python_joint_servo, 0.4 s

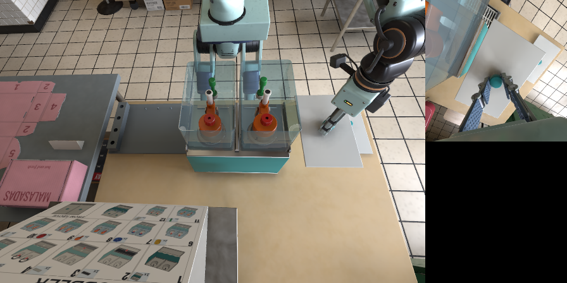R joints -41 41 -17 76 12 65 -23, 534 299 256, 0 1 -100, -72 70 1, 30. Torso joints 349. Base. Camera 828 21 780, -41 -9 -91, -5 100 -7
arm.servo_j([-0.714, 0.711, -0.293, 1.332, 0.217, 1.129, -0.401])
arm.gripper.move(0.030)
torso.move(0.349)
base.move(0.000, 0.000, 0.000)

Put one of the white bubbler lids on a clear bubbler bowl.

arm.servo_j([-0.693, 0.601, -0.297, 1.189, 0.176, 1.378, -0.385])
arm.gripper.move(0.001)
